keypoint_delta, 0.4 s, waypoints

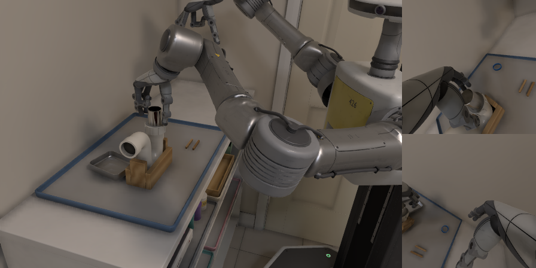R -3 207 1027, 0 100 0, -93 0 36, 104, tips 9 -10 133, 26 112 135, 7 113 135, -11 43 72. L -110 367 812, 0 100 0, 75 0 -66, 72, tips 12 -8 134, 26 -98 135, 6 -95 135, -11 -43 72. Camera 539, 2 46 89, 100 -4 0

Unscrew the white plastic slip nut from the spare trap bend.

R500500500501500501500500500t500500500i499500500r500500500 L501532500482501517518501485t502487500i500516500m500514500r500500500
